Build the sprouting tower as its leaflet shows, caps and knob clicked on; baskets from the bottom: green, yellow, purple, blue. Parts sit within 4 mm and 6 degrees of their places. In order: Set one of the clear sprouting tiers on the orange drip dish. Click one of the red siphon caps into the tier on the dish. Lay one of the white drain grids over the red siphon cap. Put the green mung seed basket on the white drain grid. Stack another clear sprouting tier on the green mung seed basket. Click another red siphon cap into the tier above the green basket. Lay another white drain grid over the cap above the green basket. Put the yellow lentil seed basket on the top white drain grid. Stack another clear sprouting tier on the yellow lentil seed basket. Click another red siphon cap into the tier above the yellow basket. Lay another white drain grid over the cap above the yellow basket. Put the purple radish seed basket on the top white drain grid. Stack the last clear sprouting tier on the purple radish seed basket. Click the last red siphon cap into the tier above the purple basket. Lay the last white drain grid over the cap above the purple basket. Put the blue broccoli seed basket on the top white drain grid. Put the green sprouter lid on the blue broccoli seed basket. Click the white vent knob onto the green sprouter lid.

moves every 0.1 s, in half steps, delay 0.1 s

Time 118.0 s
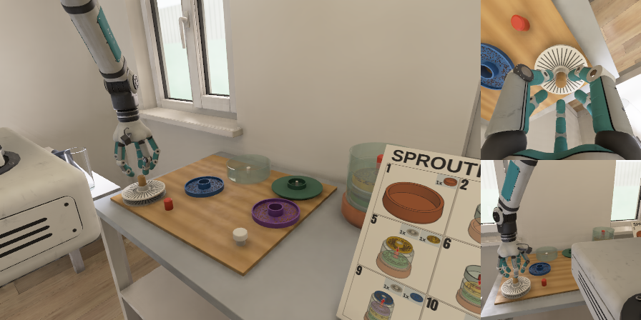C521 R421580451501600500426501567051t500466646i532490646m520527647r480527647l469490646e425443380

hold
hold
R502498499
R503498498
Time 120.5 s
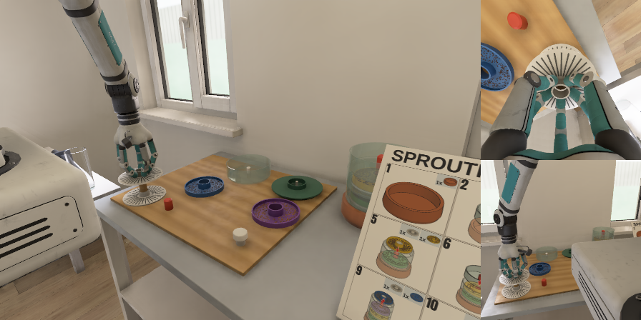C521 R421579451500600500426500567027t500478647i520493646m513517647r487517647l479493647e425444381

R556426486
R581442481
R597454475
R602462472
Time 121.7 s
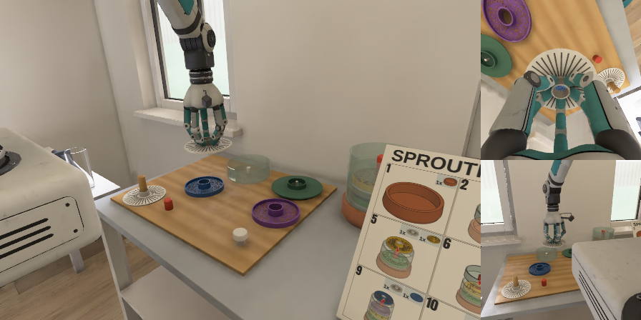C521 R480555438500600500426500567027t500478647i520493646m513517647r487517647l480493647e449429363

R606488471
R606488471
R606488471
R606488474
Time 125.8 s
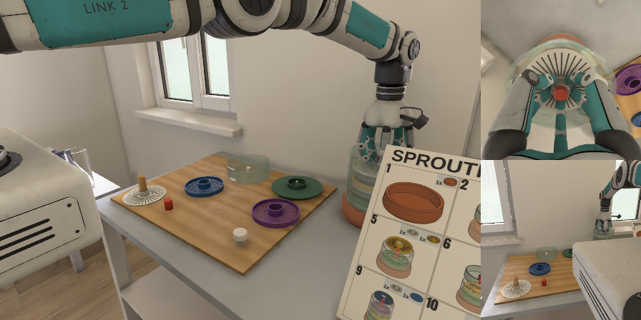C521 R585567412500600500426500567034t500474647i524493647m515520647r485520647l476492647e502482357

R496462498t500491499i510496500m506508499r494509499l491497499
R493438497i506498500m504505500
R487422499t500499500i501499500m501501500r500501500l499500500
R467430501t500498500i502499500m501502500r499501500l497500500
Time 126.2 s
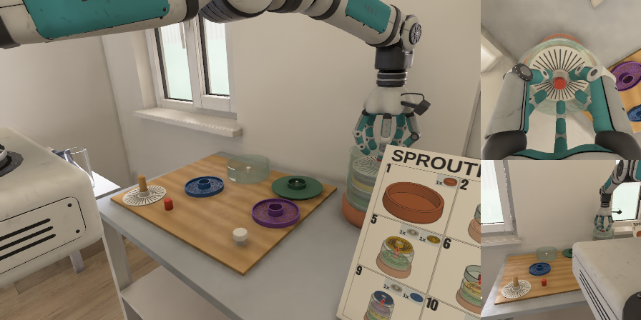C521 R584558412500600500426500567055t500464646i533489647m521528646r479529646l467489646e501477357

R442450501t500497500i503499500m502503500r498502500l496499500
R423466501
R405484502
R393502503
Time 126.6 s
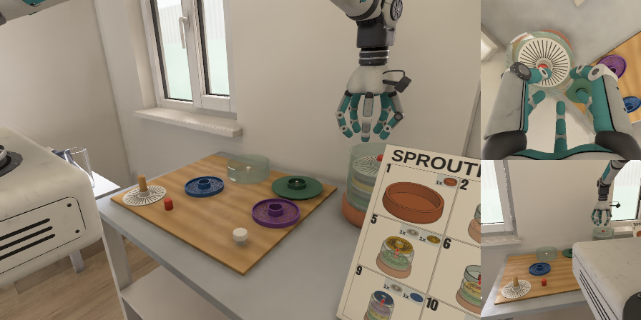C521 R571548413501600500426500567060t500462646i536488647m522531646r478530646l464488646e493458356

R390516502i501500500
R393528503
R396538503
R402548502
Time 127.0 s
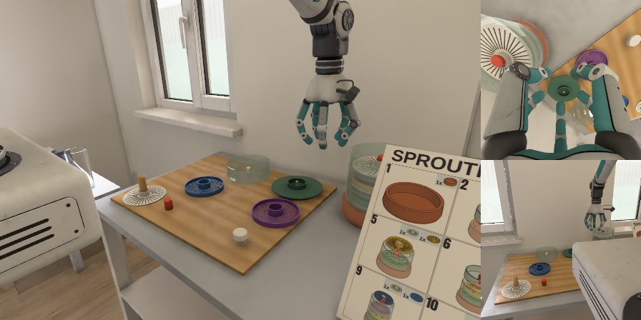C521 R548553414501600500426501567061t500462646i537488647m523531646r477531646l463488646e482442355

R408558500
R415568500
R426578502
R440586500
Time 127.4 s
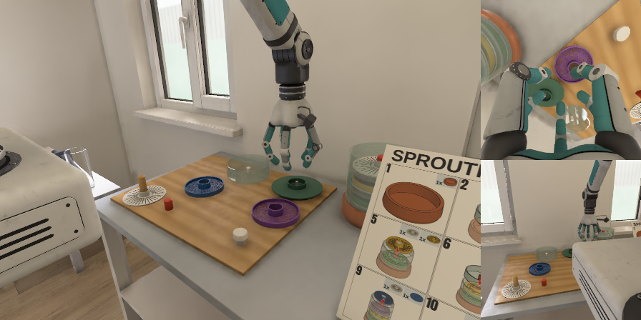C521 R529567415501600500426501567061t500462646i537488647m523531646r477531646l463488646e475438357

R456590499
R472582498
R487558499
R496532498
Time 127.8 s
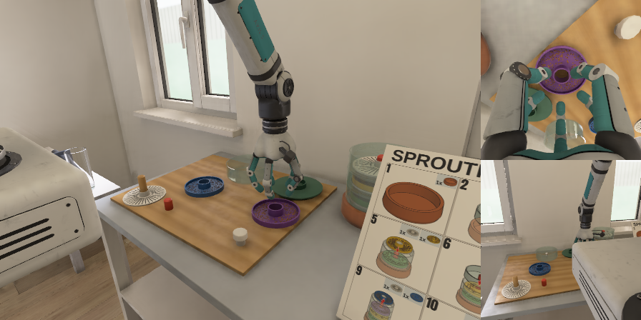C521 R521585415500600500426500567061t500462646i537488647m523531646r477531646l463488646e476445364

R501512497
R501502497
hold
hold
R499508498t500502500i497501500m498498500r502498500l502501500
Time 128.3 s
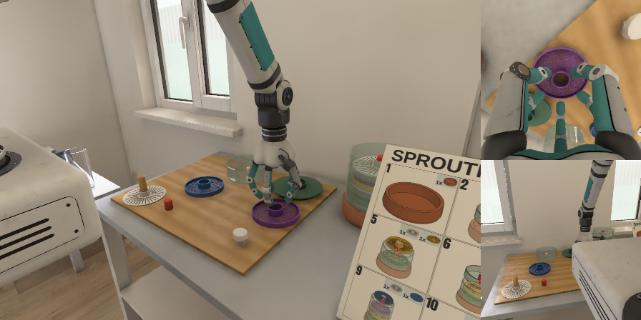C521 R520588415500600500426500567061t500462646i537488647m523531646r477531646l463488646e477448365

R499520498t500504500i496501500m498497500r502497500l504501500
R501536497m498497500
R501546497t500502499i496501499m498496499r502497499l503501499
R499540496t500501500i499500500m500499500r501500500l500500501
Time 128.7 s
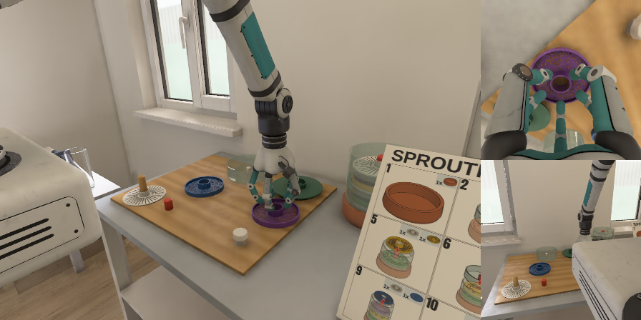C521 R520594415500600500426500567054t500465646i533489647m521529646r479528646l466489646e478451367

R499524498t500503500i496501500m498497500r502498500l503501500
R499510498t500507501i494502501m496495501r504495501l506502501
Rt500510500i491503500m494492500r506492500l509503500
R501498497t500511500i489504500m493491500r507491500l511504500
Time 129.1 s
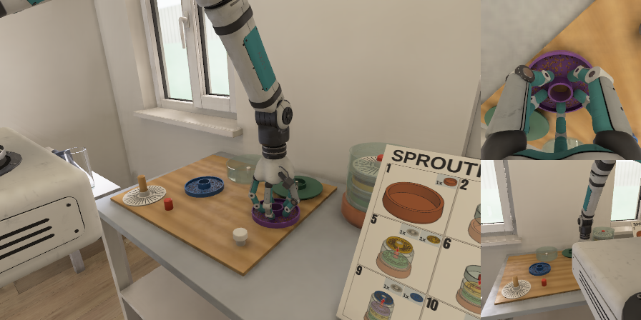C521 R520599416500600500426500567045t500470647i529490647m518525647r482525647l470490647e480455369

Rt500505500i494502500m497495500r504494500l510504500
R501496497t500501499i498501499m498498499r501498499l502501499
R501484497t500505496i492502495m494493495r505493495l507502495
R501466497t500510495i486504492m491488492r508488492l512504492
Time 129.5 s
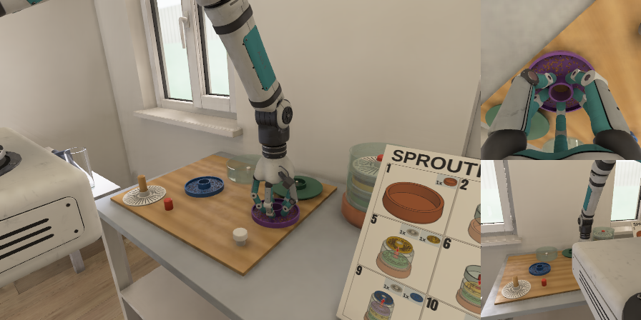C521 R520598415500600500426500567038t500473647i525492648m516522648r484522648l474492648e480455368

R503434498r509488493l513504493
R508410497
R519394496t500511495i486505493m491488493r509488493l514504493
R529392497m490488493r510487493l515505493
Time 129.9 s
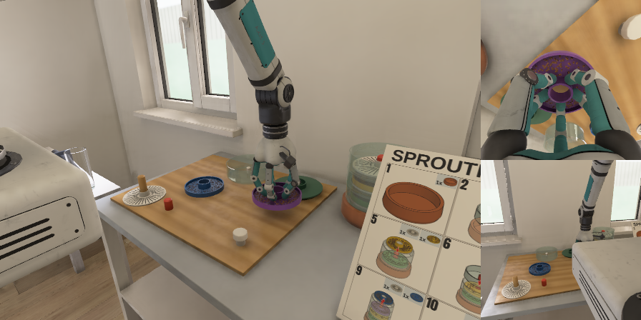C521 R522584415501600500426500567036t500474646i523492646m515520646r484521646l475492646e477447365

R541396496
R553400496l515504493
R564410495
R576420494
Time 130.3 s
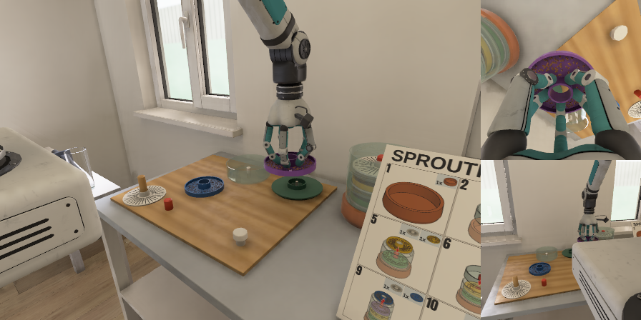C521 R531562415501600500426500567036t500474646i523492646m515520646r484521646l475492646e474437357

R588432494
R598444494
R604460492
R606472493
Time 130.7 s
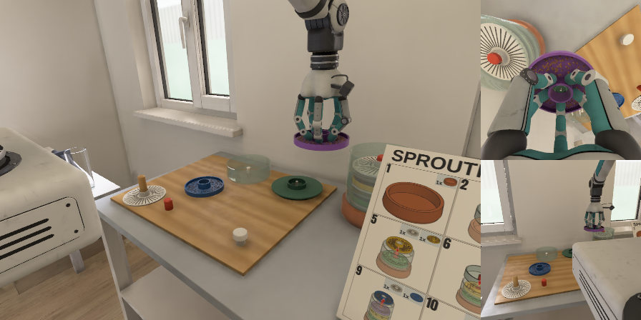C521 R551548414500600500426500567036t500474646i523492646m515520646r484521646l475492646e480440354

R606486493
R604498492
R590512494
R577522496
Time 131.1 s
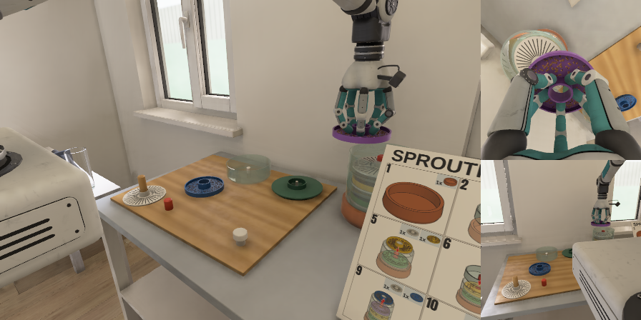C521 R573546413500600500426500567036t500474646i523492646m515520646r484521646l475492646e492455355

R563528496
R541530496
R519524496
R504510499
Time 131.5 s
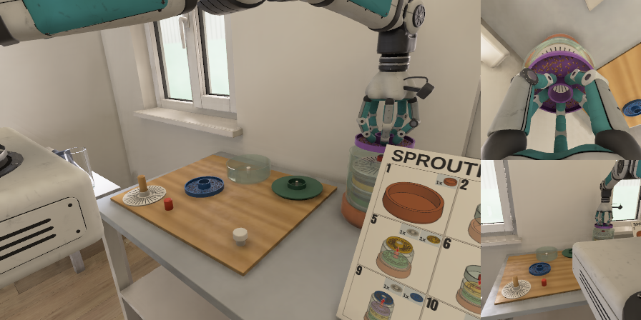C521 R585553412500600500426500567036t500474646i523492646m515520646r484521646l475492646e500474356

hold
hold
hold
R498498497
hold
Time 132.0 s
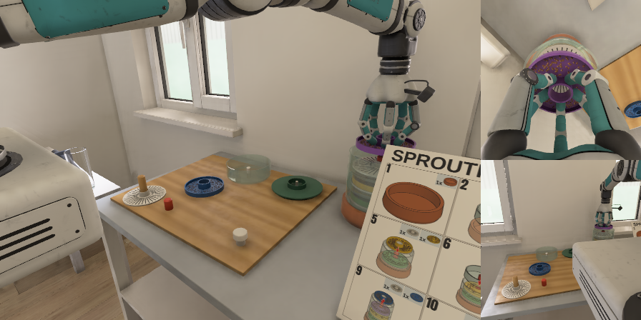C521 R585554412500600500426500567036t500474646i523492646m515520646r484521646l475492646e501476357

R498506497
R496518498
R496532498
R496540498
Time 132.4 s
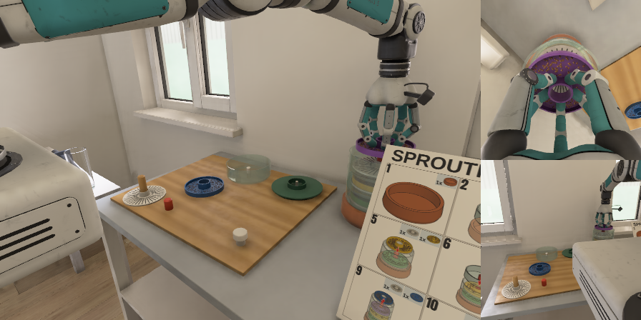C521 R585556412500600500426500567036t500474646i523492646m515520646r484521646l475492646e501477357

R498538497
R498528497
R499520498
R497516499
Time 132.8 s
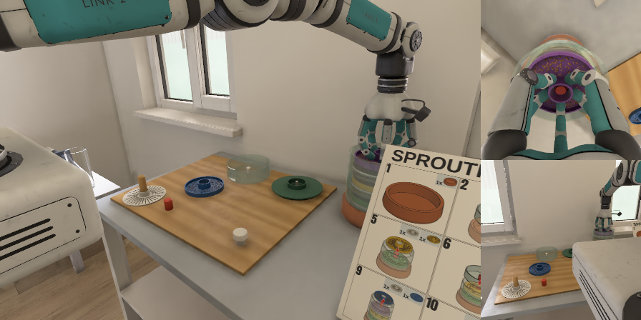C521 R585564412500600500426500567036t500474646i523492646m515520646r484521646l475492646e501480357

R497510499
hold
R498500497
hold
Rt500509496i488505494m491490494r509490494l513503494
R498502497t500504499i495502498m496496498r504496498l505501498
Rt500499500i501500500m501500500r500500501l499500500
Rr499500500
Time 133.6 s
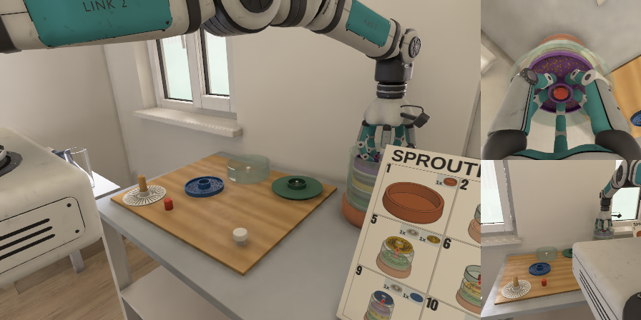C521 R585566412500600500426500567037t500474647i524492646m515521646r484522646l474492646e501482357

Rt500499500i501500500m501501500r500501500
R498500497t500499500i501500500r499501500l499500500
Rt500498500i502499500m501502500r499502500l498499500
R498496497t500494500i507497500m504506500r496505500l494498500
R498494497t500489500i512496500m507510500r494509500l491497500
R498480497t500488500i513496500m507511500r492511500l490497500
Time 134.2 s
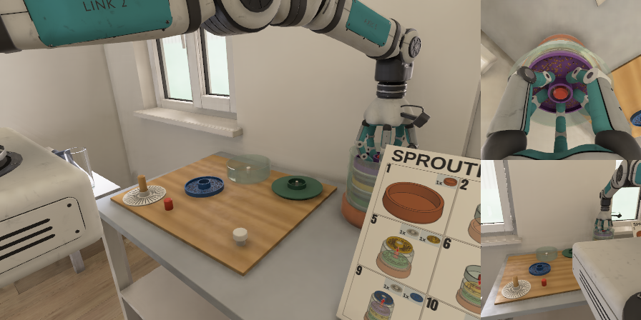C521 R585566412500600500426500567046t500469647i528490646m518525646r481525647l470490646e501481357

R496466498t500493500i508498500m504507500r495507500l493498500
R494444502m502503500r498503500
R486428507
R465430526t500496500i504499500m502503500r498502500l496499500
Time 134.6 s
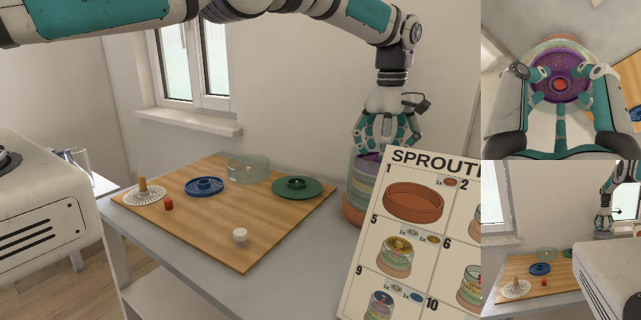C521 R584558413500600500426500567065t500460647i538487647m524533647r476533647l462488647e501477357

R438450547t500493500i507498500m504506500r496505500l493498500
R419474562t500490500i510497500m506508500r494508500l490497500
R412492567t500489500i511497500m507509500r494509500l489496500
R412506570t500489500i511496500m507509500r493510500l489496500
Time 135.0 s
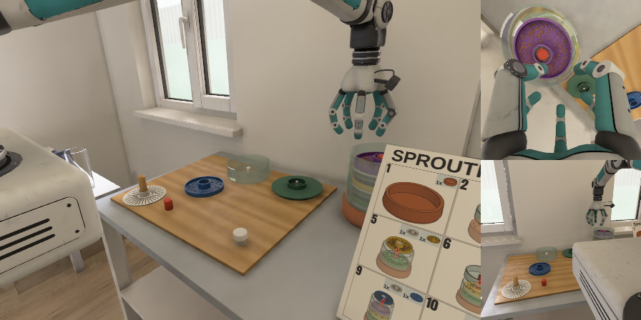C521 R571549424501600500426500567080t500452647i546485647m528539647r472539647l454485647e494465360

R412514570t500489500i511496500m507510500r493510500l489496500
R414520569t500489500i511496500m507510500r493510500l489496500
R415524567t500488500i512496500m507510500r493510500l488496500
R415528567t500488500i512496500m507510500r493510500l488496500
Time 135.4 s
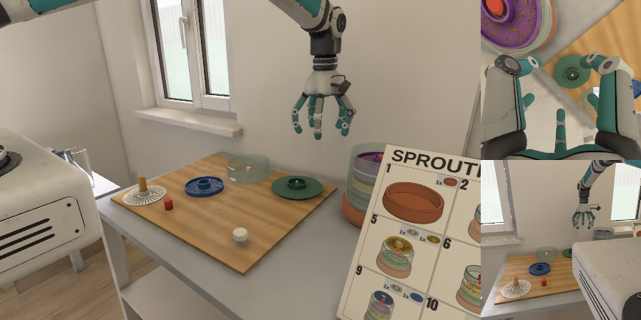C521 R552553439501600500426501567108t500438647i559481647m536550647r463550647l441481647e485461367

R415530567t500489500i512496500m507510500r493510500l488496500
R416532565t500489500i511497500m507509500r493509500l489497500
R417534564t500489500i511497500m507509500r493509500l489497500
R419536565t500488500i511497500m507509500r493509500l489497500
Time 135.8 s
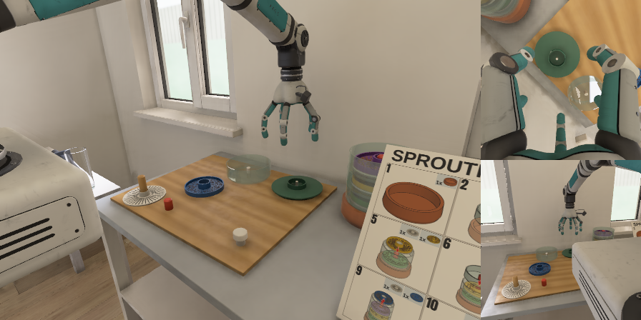C521 R534560454501600500426501567137t500423647i573476647m545562647r455562647l427476647e478463375

R419540565i511496499m507509499r493509499l489496499
R419544562t500493500m505506500r496507500
R422546560
R427550557i501500500r500501500l499500500
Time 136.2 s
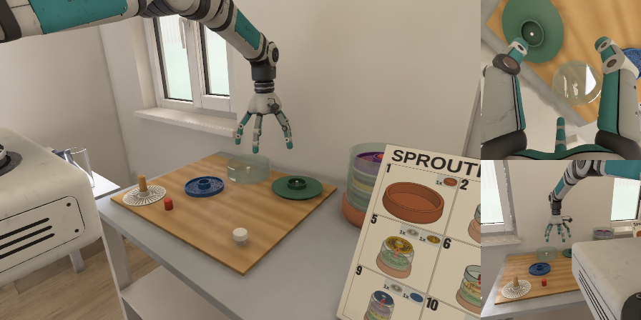C521 R517569469501600499426501567158t500411647i585472646m553572646r447573647l415472646e471471383

R434554552
R453548537
R472536519
R489518505
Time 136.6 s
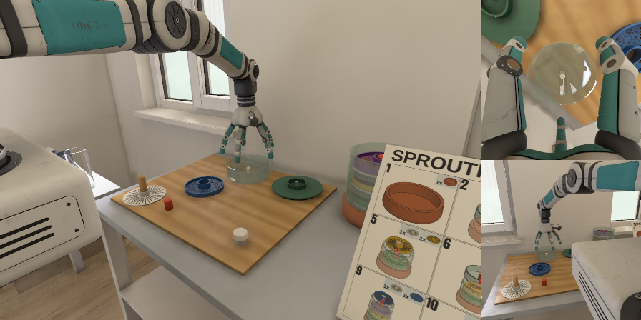C521 R505580479501600499426501567158t500410647i586472646m553573647r448573647l414472646e465486389

hold
R501498497
hold
hold
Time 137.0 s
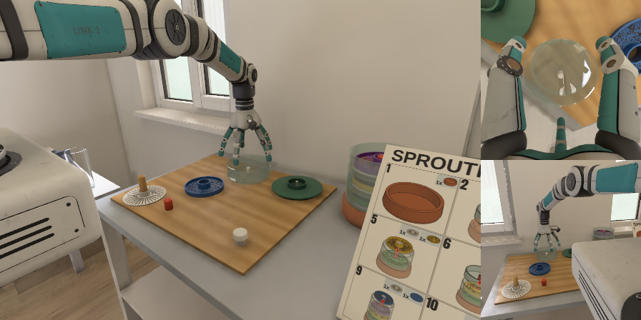C521 R504582480500600500426500567158t500410647i586472646m553573647r448573647l414472646e464489390

R502506496
R502516496
R502532496
R499546496i498500500m499499499r500499500l502500500
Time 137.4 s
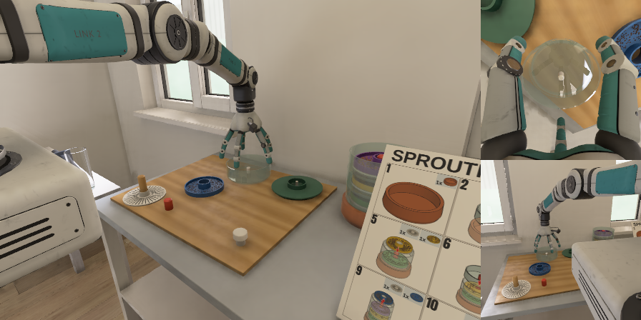C521 R504585480500600500426500567158t500410647i586472646m553573647r448573647l414472646e464491390

R499542496t500504499i495502500m497497499r502496500l505502500
R501528497t500508500i492503500m495494500r504493500l508502500
R499512496t500510500i490503500m494493500r506492500l509503500
Rt500510500i499500500m497496500r506493500l505501500
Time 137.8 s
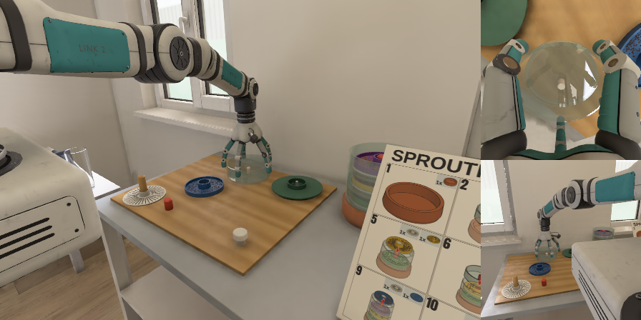C521 R504593480500600500426500567152t500416647i580474646m549568647r450568647l421474646e465499390

Rt500502501i495502502m497496502r503496502l505502502
Rt500510503i479507504m488483504r512484504l520507504
Rt500521504i463512503m478470504r521470504l535511503
Rt500526504i458514501m474465502r525465502l541513501
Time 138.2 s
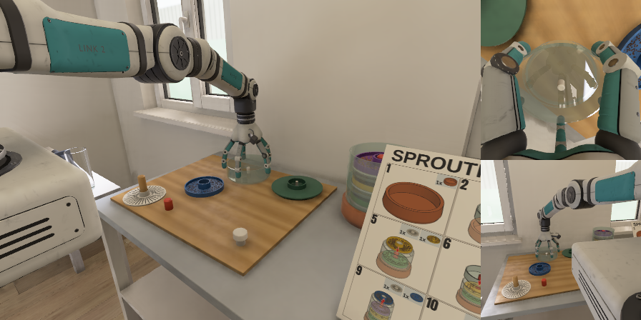C521 R504593479500600500426500567149t500418647i578475647m549567647r451567647l422475647e465499390

Rt500526503i459514501
Ri460514501
R499500496
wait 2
R499486496
R502468492
R513438487
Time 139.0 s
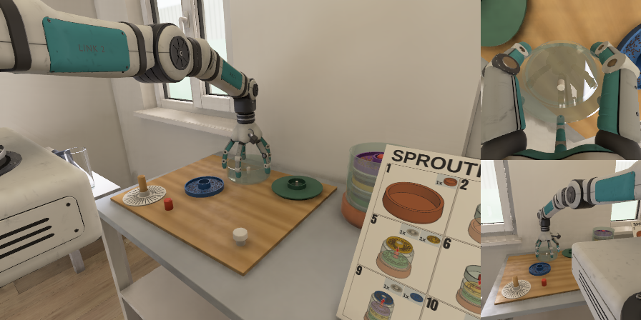C521 R504593479500600500426500567147t500419648i577475647m548566647r452566647l423475647e465498390

R526416475
R541410465
R553416454
R560426447
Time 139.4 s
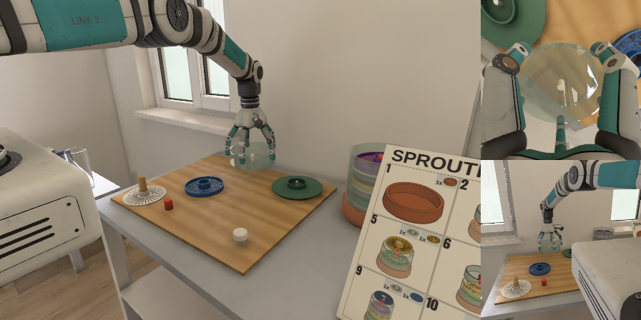C521 R510578475501600500426500567147t500419648i577475647m548566647r452566647l423475647e467481388

R565430443
R567436442
R570438440
R572444439
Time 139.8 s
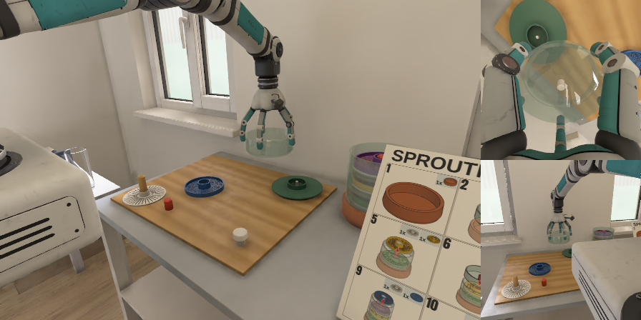C521 R523563464500600500426500567147t500419648i577475647m548566647r452566647l423475647e472468381

R574446438
R574450438
R575452437
R577456435
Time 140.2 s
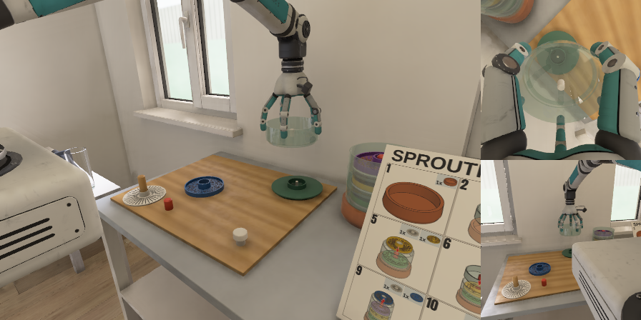C521 R539552451500600500426500567147t500419648i577475647m548566647r452566647l423475647e478461373

R579458434
R575466437
R569476441
R550490456
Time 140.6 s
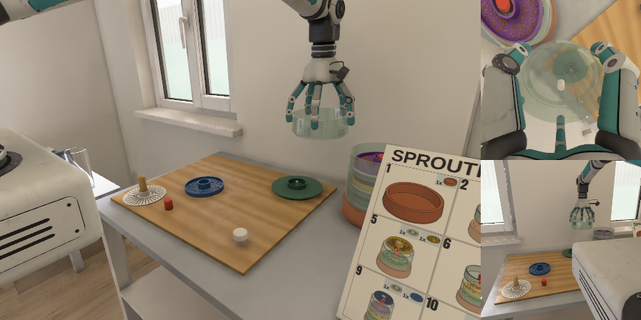C521 R556544438500600500426500567147t500419648i577475647m548566647r452566647l423475647e485459366

R530500473i461515501
R513504487
hold
hold
